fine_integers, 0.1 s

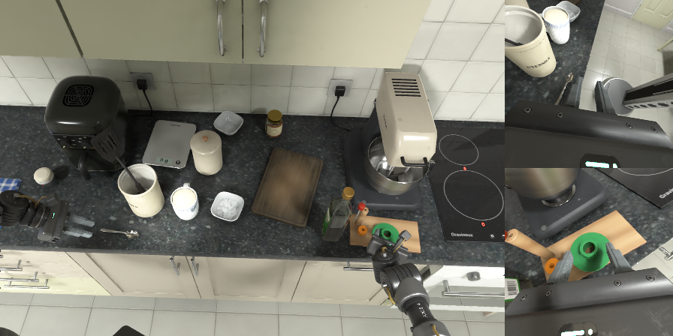R 676 -539 57, 76 -19 -62, -24 -97 0, 62. L 442 356 187, 19 -72 -67, -97 -26 0, 24. Base. Camera 90 -196 1223, 54 11 -84, 22 -98 2
67647,-53852,5701,27155,-3268,13209,6151,44246,35635,18658,19738,-15141,8771,2431,0,0,0

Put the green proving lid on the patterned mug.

69507,-54307,4181,27111,-3221,13195,6151,44294,35647,18630,19735,-15137,8766,2431,14,0,4
